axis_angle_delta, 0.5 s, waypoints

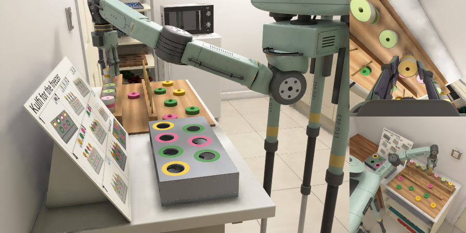R 621 -492 1007, 0 0 -100, 48 -88 0, 43. Base. Camera 998 686 1296, -45 -81 -37, -86 50 -4

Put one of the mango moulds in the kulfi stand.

position: 0.4 3.9 8.5; rotation: 0.38 -0.91 -0.15 0.2; gripper: 3.8
base: 0.0 0.0 0.0
